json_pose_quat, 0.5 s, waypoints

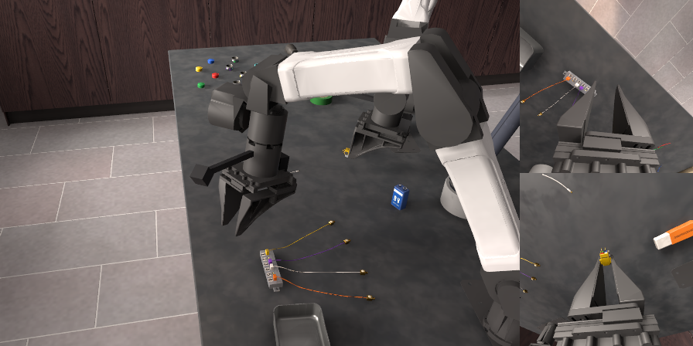R 212 -121 55, 14 2 -99, -44 -90 -8, 16. L 471 140 84, 14 16 -98, 61 -79 -5, 34. Camera 459 740 599, -5 -82 -57, -100 5 1
{"right": {"position": [0.212, -0.121, 0.055], "rotation": [0.024, -0.971, 0.227, -0.065], "gripper": 0.016}, "left": {"position": [0.471, 0.140, 0.084], "rotation": [0.056, -0.942, -0.317, -0.094], "gripper": 0.034}}

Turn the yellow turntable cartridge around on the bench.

{"right": {"position": [0.208, -0.110, 0.030], "rotation": [0.019, -0.993, 0.089, -0.074], "gripper": 0.013}}
